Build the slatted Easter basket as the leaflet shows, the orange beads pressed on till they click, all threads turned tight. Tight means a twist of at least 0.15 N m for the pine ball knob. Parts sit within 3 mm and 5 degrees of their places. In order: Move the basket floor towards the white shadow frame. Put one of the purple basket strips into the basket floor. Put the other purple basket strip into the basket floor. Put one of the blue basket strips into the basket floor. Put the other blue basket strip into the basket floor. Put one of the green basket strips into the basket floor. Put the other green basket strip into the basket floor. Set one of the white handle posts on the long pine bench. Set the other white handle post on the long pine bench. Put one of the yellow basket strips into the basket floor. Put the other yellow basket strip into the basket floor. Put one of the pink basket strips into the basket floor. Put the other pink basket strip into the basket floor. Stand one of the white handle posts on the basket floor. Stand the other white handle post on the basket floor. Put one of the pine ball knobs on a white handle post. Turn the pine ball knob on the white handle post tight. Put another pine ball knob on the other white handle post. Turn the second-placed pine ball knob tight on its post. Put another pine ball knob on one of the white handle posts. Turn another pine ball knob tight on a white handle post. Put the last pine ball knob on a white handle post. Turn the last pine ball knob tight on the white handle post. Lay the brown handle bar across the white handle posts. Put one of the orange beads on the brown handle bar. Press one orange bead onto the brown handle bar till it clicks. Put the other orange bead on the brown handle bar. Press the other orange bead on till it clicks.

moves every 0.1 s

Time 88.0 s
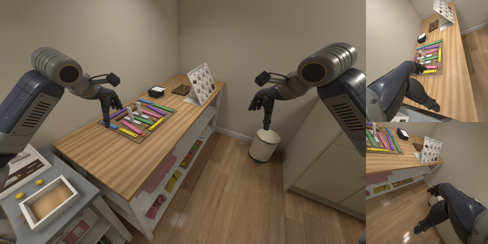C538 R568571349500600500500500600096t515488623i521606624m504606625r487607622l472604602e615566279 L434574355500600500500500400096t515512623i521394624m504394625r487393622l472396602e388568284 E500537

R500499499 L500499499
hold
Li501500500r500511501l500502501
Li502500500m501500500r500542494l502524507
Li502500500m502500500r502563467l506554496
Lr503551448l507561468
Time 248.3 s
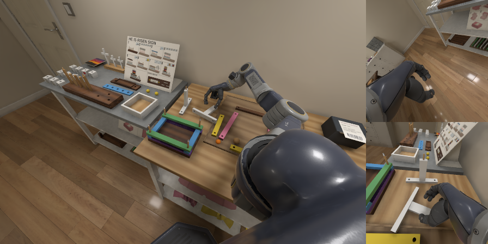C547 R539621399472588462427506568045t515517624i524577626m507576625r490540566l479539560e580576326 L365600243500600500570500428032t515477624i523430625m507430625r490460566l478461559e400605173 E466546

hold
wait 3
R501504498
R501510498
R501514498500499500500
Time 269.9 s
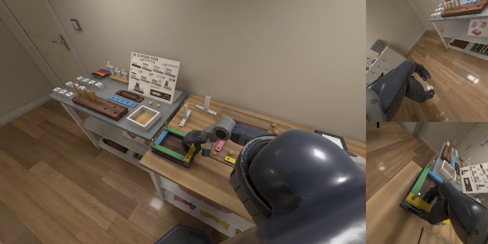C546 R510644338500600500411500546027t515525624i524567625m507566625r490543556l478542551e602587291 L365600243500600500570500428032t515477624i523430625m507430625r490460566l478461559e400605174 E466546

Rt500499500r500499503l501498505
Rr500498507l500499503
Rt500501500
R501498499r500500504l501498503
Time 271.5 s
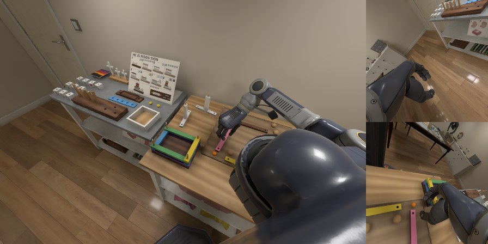C547 R553625345499600501413500451030t515525624i524569625m507569625r490541566l479539559e606573292 L365600243500600500570500428032t515477624i523430625m507430625r490460566l478461559e400605173 E466546

R541520472499466499500e503490496
R533529470499470499500e504482496
R526537470500475499500e504478496
R519539472500481499500e502481499
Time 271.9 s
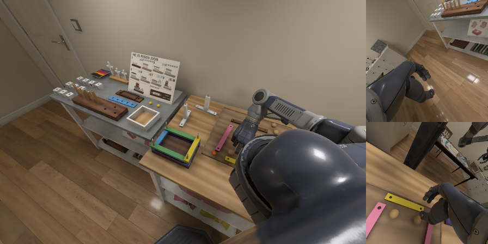C546 R567637333499600500443500418030t515525624i524569625m507569625r490541566l479539559e607567290 L365600243500600500570500428032t515477624i523430625m507430625r490460566l478461559e400605174 E466546

R513533479500487499500e500490502
R508524486500492499500e500498501
R504514493
R502507498500499500500
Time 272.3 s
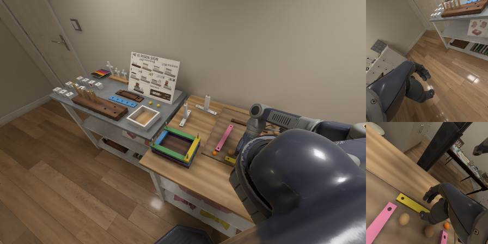C546 R571647327500600500455500411030t515525624i524569625m507569625r490541566l479539559e607564290 L365600243500600500570500428032t515477624i523430625m507430625r490460566l478461559e399605174 E466546

hold
hold
hold
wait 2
R500504499
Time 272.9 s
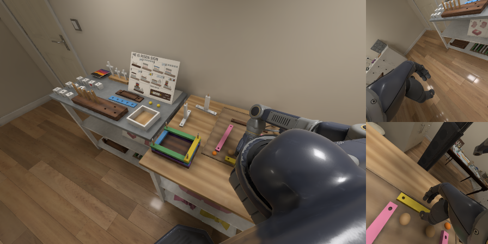C546 R572648327500600500455500411030t515525624i524569625m507569625r490541566l479539559e607565290 L365600243500600500570500428032t515477624i523430625m507430625r490460566l478461559e399605174 E466546

R501510499
R501513499
R501513499500501499500
R501511499
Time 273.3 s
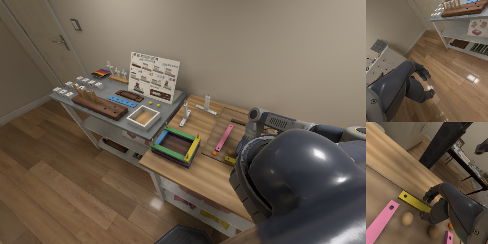C546 R572653327500600500455500411030t515525624i524569625m507569625r490541566l479539559e607569291 L365600243500600500570500428032t515477624i523430625m507430625r490460566l478461559e399605174 E466546

R501509500
R502506502
R503503504
R503502504
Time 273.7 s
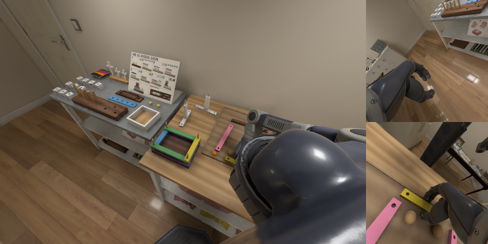C546 R572656328500600500454500411030t515525624i524570625m507569625r490541566l479539559e606571292 L365600243500600500570500428032t515477624i523430625m507430625r490460566l478461559e399605174 E466546

R502503502i499499500
Ri499498500
R501503501i499497500
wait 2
Ri500496500
R501502501
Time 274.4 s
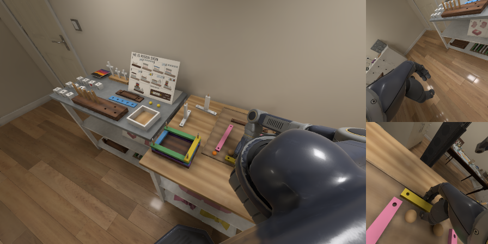C546 R573656329500600499454499411030t515525624i524570626m507569625r490541566l479539559e606571293 L365600243500600500570500428032t515477624i523430625m507430625r490460566l478461559e399605174 E466546

R501501501
Ri499496499
R501500501i499498499
Ri500501500
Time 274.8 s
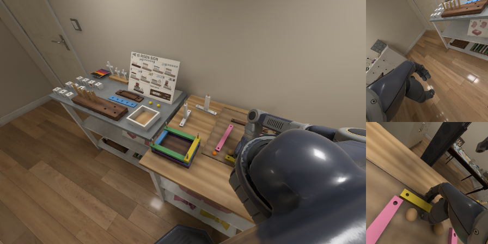C547 R573656329500600500454500411029t515525624i523567625m507569625r490541566l479539559e606571293 L365599243500600500570500428032t515477624i523430625m507430625r490460566l478461559e399604173 E466546

hold
Ri501502500
Rt500504500i500496500m500496500
Rt500505500i500495500m500495500
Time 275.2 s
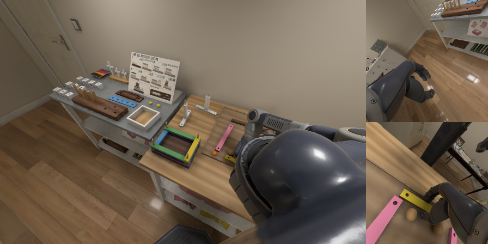C546 R573656329500600500454500411026t516526624i524566625m507567625r490541566l479539559e606571293 L365600243500600500570500428032t515477624i523430625m507430625r490460566l478461559e399604174 E466546

Rm500495500
Rt499504500i500495500m500495500
Rt500501500i500499500m500499500
Rt500509497i499496498m499496498r500500499l500500499
Rt502518494i499492497m499493496r500500497l501500497
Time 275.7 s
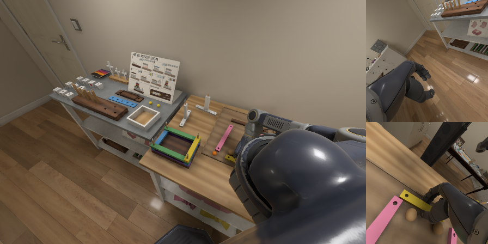C546 R573656329500600500454500411021t515528625i524564626m507564626r490541566l478539559e606571293 L365600243500600500570500428032t515477624i523430625m507430625r490460566l478461559e399604174 E466546

Rt502522493i498490497m499490496
Rr500500497l501501497
Ri498489497r500500497l501501497e500503498
Re500512493
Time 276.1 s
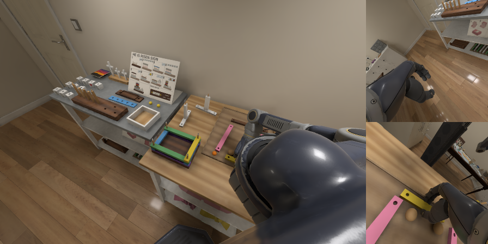C546 R573656329500600500454500411019t515530624i523564625m506564625r490541562l479540555e606571292 L365600243500600500570500428032t515477624i523430625m507430625r490460566l478461559e399605174 E466546

R500499499r500500497l500500498e500514492
R500494499e501502496
R498487500500501500500r500501497l500500498e502493498
R490475502500504500500e502493498
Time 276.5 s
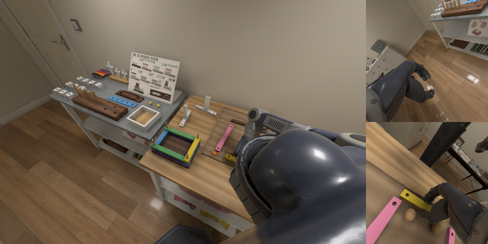C546 R572654329500600500454500411019t515530624i523563625m506564625r490541559l479540553e606574290 L365600243500600500570500428032t515477624i523430625m507430625r490460566l478461559e399605174 E466546

R481464505500508500500
R473457508500512500500r499501498l500501499
R467454510500514500500
R462456511500516501500e499486508
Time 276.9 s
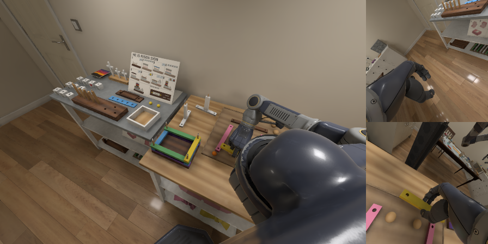C546 R563639332501600500442501418019t515530624i523563625m506563625r490542557l479540552e607569291 L365600243500600500570500428032t515477624i523430625m507430625r490460566l478461559e399605174 E466546

R459461512500518501500e498486510
R453472515500521500500t501520493r500501499l500501499e495493515
R448483517500523500500e493498518
R444491518500524501500e490500522
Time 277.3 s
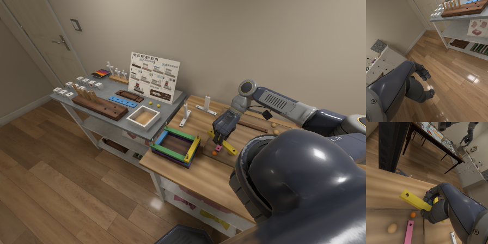C546 R541623340501600500418501442019t515530624i523563625m506564625r490543556l478541551e604565298 L365600243500600500570500428032t515477624i523430625m507430625r490460566l478461559e400605174 E466546

R442496518501525501500e489501522
R441498518501526501500e486500525
R442500519501526501500e483496528
R442502519501526501500e480493530
